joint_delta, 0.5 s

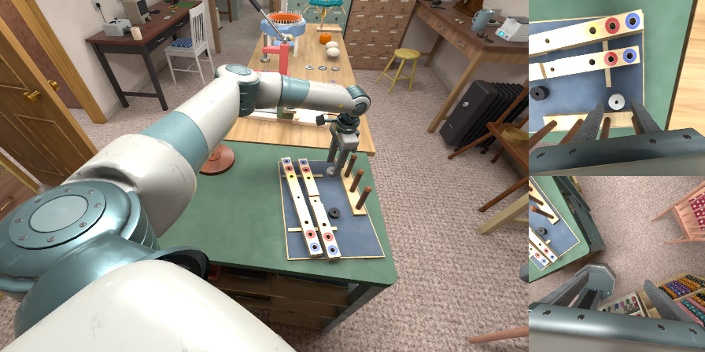R joints 103 51 -85 127 -74 97 -103, 467 -234 296, 0 0 -100, 0 -100 0, 128. L joints 83 32 -97 72 -92 78 -2, 723 250 49, 0 0 -100, 68 74 0, 60. Torso joints 779. Base. Head 41 48. Camera 116 52 643, 50 45 -74, 66 -75 0

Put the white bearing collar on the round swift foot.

R495501498502494497500500 L489497495495495487500500 T505 B500500500
